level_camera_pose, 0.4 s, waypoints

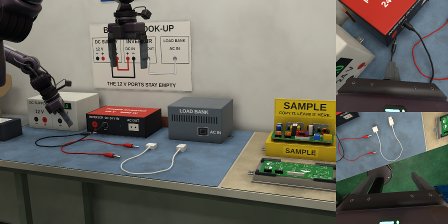R -124 124 1200, 0 100 0, 81 0 -59, 110. L -429 406 1621, 44 89 15, 23 6 -97, 0. Base. Camera 468, -1 23 97, 100 4 0
R469531550500600500581500441110 L393602655544589515523506403000 B500500500

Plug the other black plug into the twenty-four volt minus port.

L394608658542590504509500400031
